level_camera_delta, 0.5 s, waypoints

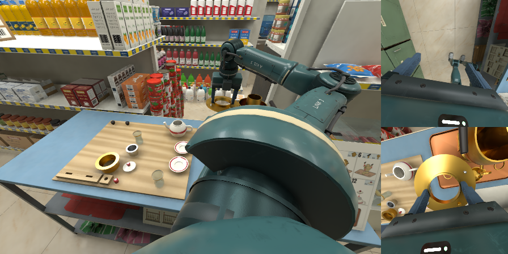R 144 302 579, 1 99 14, 99 1 -12, 77. L -545 252 -223, 0 100 0, 45 0 89, 110. Base. Head -63 38. Camera 1385, 0 62 79, 100 0 0

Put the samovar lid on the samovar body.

R639448561500545499491 L499500500 B500500500 E501500
